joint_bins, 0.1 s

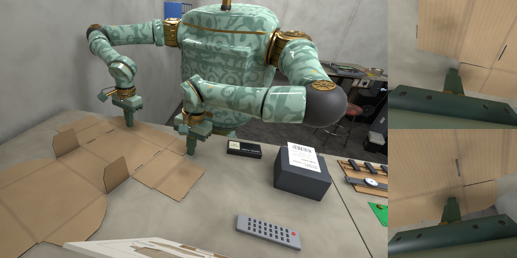R joints 96 50 -102 125 105 -94 101, 412 -200 15, 1 -1 -100, 6 -100 1, 0. L joints 93 30 -99 120 106 -99 125, 396 84 12, 0 -1 -100, 6 -100 1, 0. Torso joints 240. Base. Camera 819 359 414, -72 -46 -53, -57 82 6

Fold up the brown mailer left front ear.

128 128 128 128 128 128 128 0 128 126 128 127 128 128 129 0 128 128 128 128
